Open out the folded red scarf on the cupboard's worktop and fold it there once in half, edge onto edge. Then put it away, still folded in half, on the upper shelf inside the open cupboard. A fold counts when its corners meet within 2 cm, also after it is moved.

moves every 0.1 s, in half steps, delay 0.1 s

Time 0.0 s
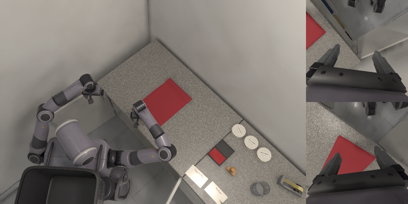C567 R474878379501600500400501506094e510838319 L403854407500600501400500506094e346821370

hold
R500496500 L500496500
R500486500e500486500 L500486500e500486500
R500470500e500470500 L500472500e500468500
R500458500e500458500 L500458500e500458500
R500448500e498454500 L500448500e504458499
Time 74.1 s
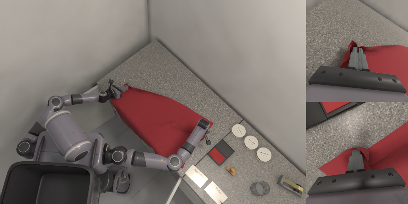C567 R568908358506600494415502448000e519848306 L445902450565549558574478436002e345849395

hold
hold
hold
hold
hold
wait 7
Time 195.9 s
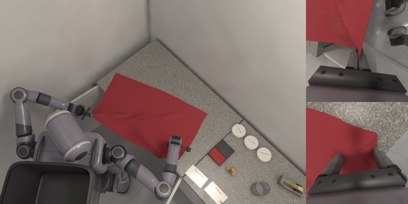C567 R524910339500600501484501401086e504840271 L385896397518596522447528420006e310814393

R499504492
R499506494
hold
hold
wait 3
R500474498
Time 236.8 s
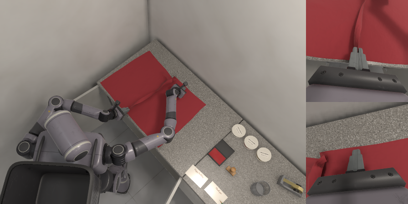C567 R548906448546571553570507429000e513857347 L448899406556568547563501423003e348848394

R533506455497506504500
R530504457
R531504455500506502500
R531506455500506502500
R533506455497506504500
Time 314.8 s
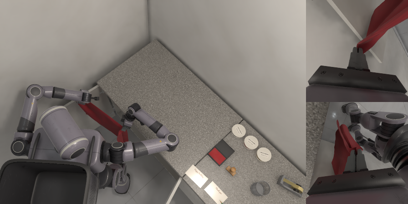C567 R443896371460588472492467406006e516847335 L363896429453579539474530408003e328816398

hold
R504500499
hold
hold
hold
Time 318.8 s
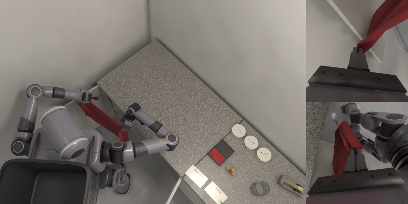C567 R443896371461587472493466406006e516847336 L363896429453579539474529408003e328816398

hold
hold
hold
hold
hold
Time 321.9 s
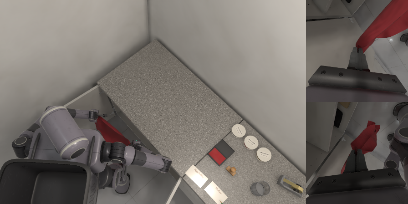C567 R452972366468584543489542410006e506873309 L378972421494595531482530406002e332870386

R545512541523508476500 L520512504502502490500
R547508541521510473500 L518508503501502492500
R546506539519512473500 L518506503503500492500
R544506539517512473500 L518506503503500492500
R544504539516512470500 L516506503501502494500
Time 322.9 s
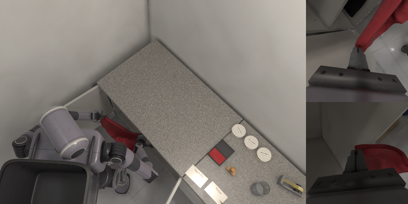C567 R475977387519570569504569428006e486889298 L387977422507594535483535408002e336875382

R535500531507516471500 L510502502501502496500
R533500530507516471500 L508502501500502498500
R531502530507516471500 L508502499500502498500
R529502530505516470500 L508502499502502498500
R529500528505518470500 L506502499502502498500
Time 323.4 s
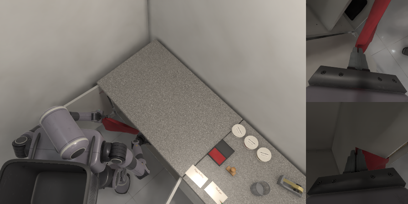C567 R485978395547557568512572432006e473898304 L390978423510593535482537409002e338876381

R529500528505518472500 L504500499500504500500
R528500525505518472500 L502500498
R526500525505518472500 L502500500502502500500
R522500524505516474500 L502500498502502500500
R514498515503510484500
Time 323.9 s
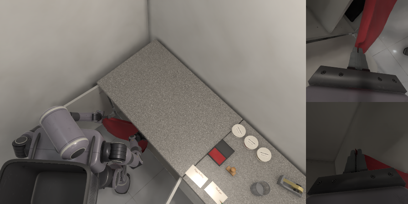C567 R492978402570538560519571432006e462902320 L391978422512593536480538410002e338876380

R505498505501504494500 L500500500500502502500
hold
hold
hold
hold
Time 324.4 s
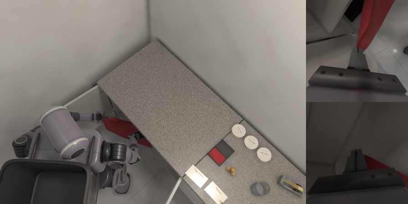C567 R493978404574535558520571432006e459902326 L391978422511593536478537410002e339876380

hold
hold
hold
hold
hold
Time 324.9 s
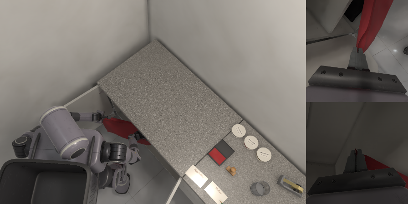C567 R493978404574535558520571432006e459902326 L391978422511593536478537410002e339876380

hold
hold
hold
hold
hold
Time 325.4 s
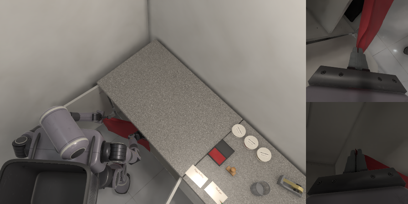C567 R493978404574535558520571432006e459902326 L391978422511593536478537410002e339876380

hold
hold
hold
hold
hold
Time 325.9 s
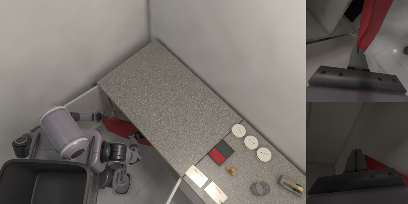C567 R493978404574535558520571432006e459902326 L391978422511593536478537410002e339876380

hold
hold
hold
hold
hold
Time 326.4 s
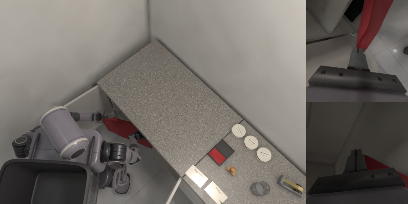C567 R493978404574535558520571432006e459902326 L391978422511593536478537410002e339876380

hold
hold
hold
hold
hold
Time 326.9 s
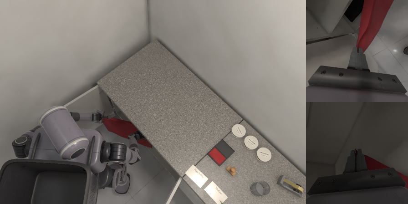C567 R493978404574535558520571432006e459902326 L391978422511593536478537410002e339876380

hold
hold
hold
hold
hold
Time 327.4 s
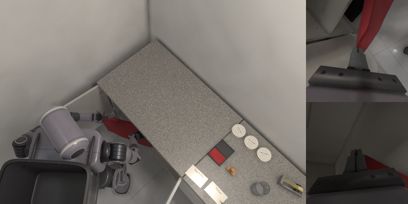C567 R493978404574535558520571432006e459902326 L391978422511593536478537410002e339876380

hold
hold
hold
Re501506494
Re504510487 L500498500
Re507514483 Le490502512
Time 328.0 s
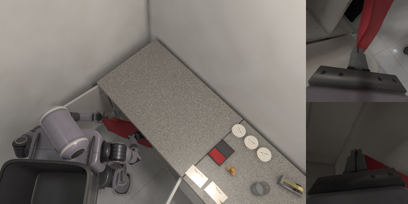C567 R493978404573535558520571432006e459903325 L391978422511593536478537410002e338877381

Re510518479 Le487504514
Re510520477 Le487506516
Re511524476 Le485506518
R502498500e513526476 Le485508518
Re513528474 Le485508518
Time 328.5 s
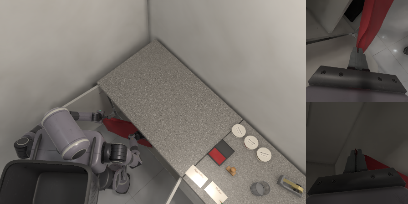C567 R493978404573535558520571432006e462909319 L391978422511593536479537410002e334878385

Re511530474 Le484510519
Re511532474 Le482510519
Re513534476 L500498500e482512519
R502498500e513536476 Le483512517
Re510536477 Le485514518
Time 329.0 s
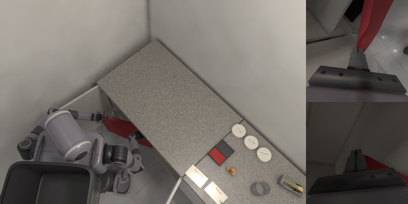C567 R493978404573535559521571432006e464916313 L391978422511593536479537410002e331881389

Re510536479 Le485514516
Re510536481 Le485514516
Re509536483 Le487514514
Re509536485 Le488514512
Re508536487 Le488514512
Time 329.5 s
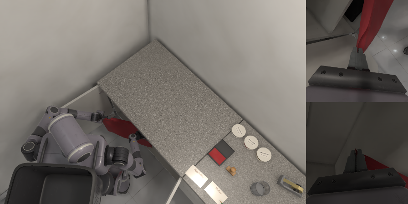C567 R493978404573534559521571432006e467926308 L391978422511593536479537410002e327885393

Re508536487 Le490514512
Re508536489 Le490514510
R502500500e508536491 Le490514510
Re508536491 Le490514508
Re507536493 L500500502e490514508
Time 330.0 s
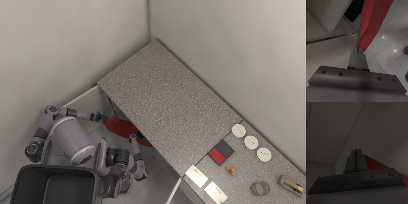C567 R493977404573534559521571433006e469936304 L391978422511593536479537410002e324889396

Re507536493 Le490514508
Re507538495 Le491516506
R500500500e507538495 Le491516506
Re507538497 Le491516506
R502500500e508538499 Le491514504
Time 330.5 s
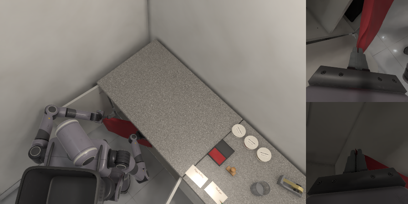C567 R493978404573534559521571433006e472948302 L391978422511593536479537410002e321894398

Re508536499 Le493514505
Re506530501 Le493512503
R500502500e502524502 L500500500e496510501
R500502500500500500500e502520502 Le496508501
Re502518502 Le498506502
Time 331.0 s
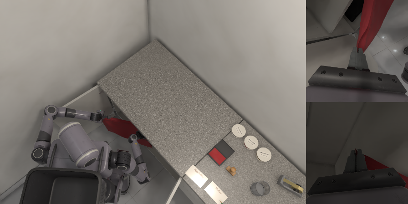C567 R493978404573534559521571433006e473954301 L391978422511593536479537410002e319896399

hold
Re502510502 L498502500e498506500
hold
hold
hold
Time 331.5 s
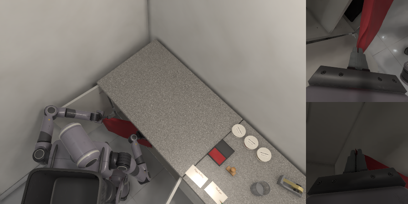C567 R493978404573534559521571433006e474958301 L391978422511593536479537410002e319898399

hold
hold
hold
Le512480502
Le518458503
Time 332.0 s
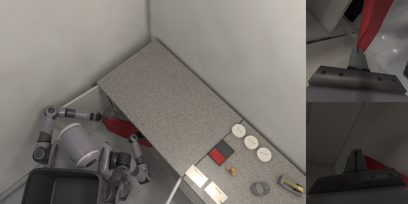C567 R493978404573534559521571433006e474958301 L391978422511593536479537410002e319898399

L500500500e524454502
Le520466500
hold
hold
hold
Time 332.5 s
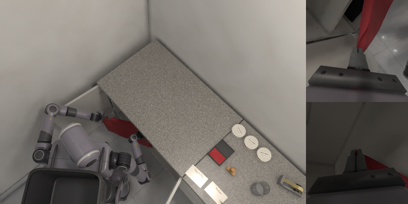C567 R493978404573534559521571433006e474958301 L391978422511593536479537410002e323889399

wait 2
L500498500
Re502512502 Le498502500
R500498502e503522505 Le496506499
Re505528505 Le494508499
Re505530505 Le492508499
R502498500e505534505 Le492512499
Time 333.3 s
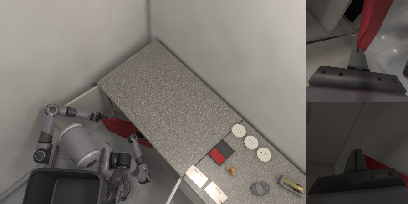C567 R493978404573534559521571433006e474962302 L391978422512593536479537410002e323891399

Re505538507 Le492514499
R500500500500500500500e504538509 Le492514497
Re504538511 Le492514497
R502500502e504536511 Le492512497
Re504530509 Le494512497
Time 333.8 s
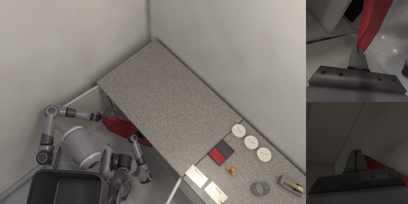C567 R493978404573534559521571433006e476974304 L391978422511593536479537410002e320895399

R500500500e503524507 Le496510497
Re501518504 L500502500
R500502500
hold
hold
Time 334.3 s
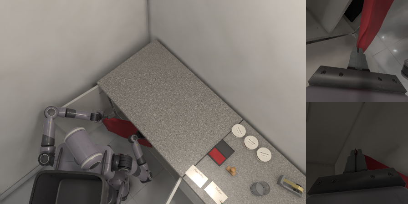C567 R493978404574534559521571433006e476977305 L391978422511593536479537410002e319897398

hold
hold
hold
hold
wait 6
R535510510491498496500 L531510506503498494500
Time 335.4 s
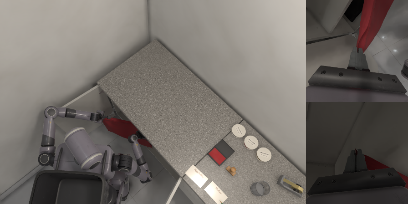C567 R493978404574534559521571433006e476977305 L391978422511593536479537410002e320897398

R567520521481496490500 L565520514508496487500
R583526525479494490500 L581524515509494483500
R579526525479494492500 L578522516508494479500
R578524529479494492500 L578522516506492477500
R577524534479494492500 L576522516507492475500
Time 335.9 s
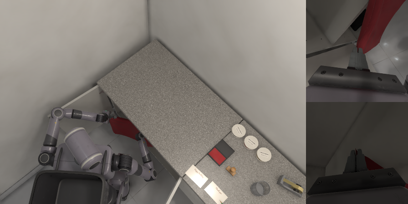C567 R509983408574538556527559424006e485973308 L406983425520589541487544411002e330904399

R572522540483494495500 L574520518505492470500
R567522547483492495500 L572520519504490468500
R562522550485492495500 L569520521502488466500
R560520552486492497500 L566518518501490464500
R556518551488492500500 L560516517497490463500e512550490
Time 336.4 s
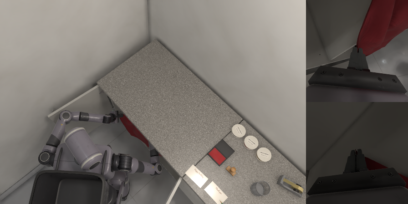C567 R528989420573543553535544417006e494967318 L426988430539579547507548413002e339917397

R550516550490492500500 L554514516495490462500e512550488
R544514547492492501500 L548514517493490462500e506550487
R541512544494492501500 L544512514491492462500
R537512541495492503500 L540512513489494461500
R535510541497492504500 L536508515488494463500
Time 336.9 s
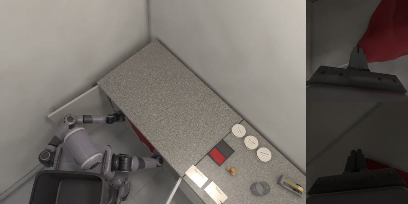C567 R542993433569548554540536416006e497964331 L440992434560565547529537412002e342930394

R532508538498494502500 L530508514486494463500
R528510538497494504500 L528508511484496463500
R525508539499494504500 L524506511484496465500
R524506537499494504500 L521504510486496467500
R514504523 L511504508491498480500
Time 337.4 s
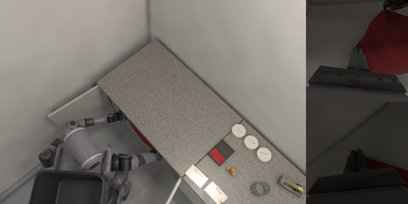C567 R550995443565551557544535418006e496959342 L449995437577547542541512410003e344943388

hold
hold
L500500500500500500500
R500500500
hold
